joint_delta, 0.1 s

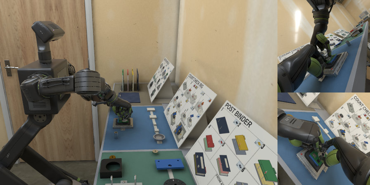R joints 107 34 -117 127 -133 59 -91, 432 -54 44, 6 2 -100, 93 36 7, 11, tips 17 34 123, 24 59 123, 11 62 124, -10 40 61, -21 40 55. L joints 23 38 -50 120 32 -16 10, 428 -23 34, 44 -62 -65, -37 54 -76, 0, tips 21 -44 80, 17 -51 125, 6 -43 75, -10 -40 66, -22 -39 60. Torso joints 372. Base. Camera 446 -1166 565, 6 95 -32, 100 -6 1

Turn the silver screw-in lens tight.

R497493502497499513515489t503540477i496484493m494479490r500500497l500500499 L500497496493500499498500t500500500i500501499m500499500r500500500l500500500 B500500500
